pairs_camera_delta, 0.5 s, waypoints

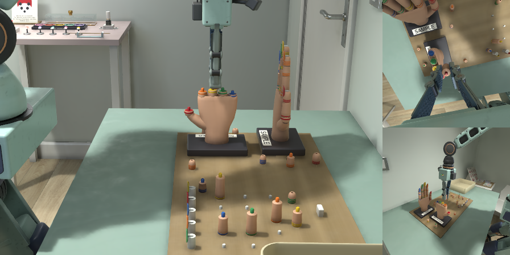R 54 -112 1289, 0 93 36, 0 36 -93, 19. Base. Camera 546, 0 -94 -35

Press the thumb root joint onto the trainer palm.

position x=-57 y=-2 z=+34 rotation rx=+0.0 ry=-0.2 rz=+0.3 grip=-18 | base forward=+0 left=+0 turn_left=+0.0
